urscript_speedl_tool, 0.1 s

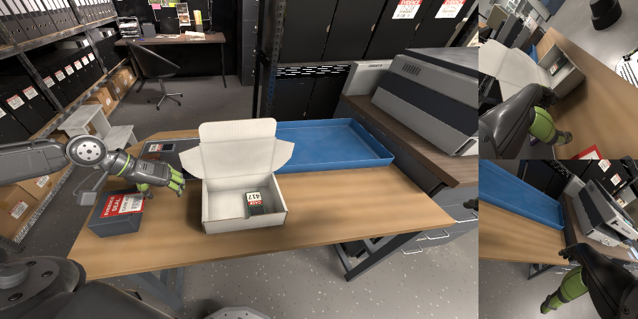R 467 326 157, 0 100 0, 34 0 94, 96, tips 15 -12 123, 21 106 124, 4 106 125, -13 107 122, -28 104 102. L -221 442 325, -2 99 15, -99 0 -14, 68, tips 15 -5 125, 21 -89 126, 4 -88 125, -12 -89 122, -28 -90 109. Base. Head 20 43. Camera 548, 0 68 73, 100 0 0

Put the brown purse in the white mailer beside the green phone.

speedl(in_tool([0.000, -0.004, -0.002, 0.00, 0.00, 0.00]), a=5) # right
rq_move(0) # right
set_thumb([0.000, 0.000, 0.000]) # right
set_index([0.000, 0.000, 0.000]) # right
set_middle([0.000, 0.000, 0.000]) # right
set_ring([0.000, 0.000, 0.000]) # right
set_little([0.000, 0.000, 0.000]) # right
speedl(in_tool([-0.181, 0.120, 0.039, 0.01, -0.13, 0.02]), a=5) # left
rq_move(74) # left
set_thumb([0.000, 0.000, 0.000]) # left
set_index([0.000, 0.000, 0.000]) # left
set_middle([0.000, 0.000, 0.000]) # left
set_ring([0.000, 0.000, 0.000]) # left
set_little([0.000, 0.000, 0.000]) # left
set_base([0.000, 0.000, 0.00])
set_head([0.00, 0.00])
